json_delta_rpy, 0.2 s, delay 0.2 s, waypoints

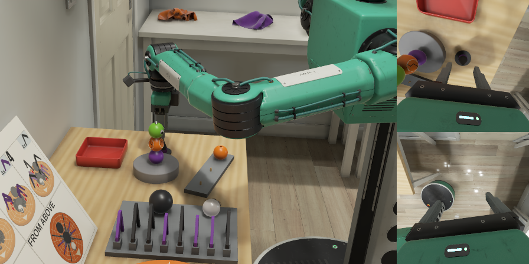R 401 -528 1154, 0 0 -100, 0 -100 0, 110. L 587 -24 874, 0 0 -100, -21 -98 0, 54. Base. Camera 692 1273 1493, -14 -89 -43, -99 14 4

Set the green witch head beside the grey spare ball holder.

{"right": {"position": {"x": -0.2, "y": 0.2, "z": -0.1}, "rotation": {"roll": 0.0, "pitch": -0.1, "yaw": 0.0}}, "left": {"position": {"x": 3.7, "y": 13.6, "z": 90.4}, "rotation": {"roll": 0.1, "pitch": 0.3, "yaw": -0.2}}, "base": {"forward": 0.2, "left": 0.3, "turn_left": 0.0}}
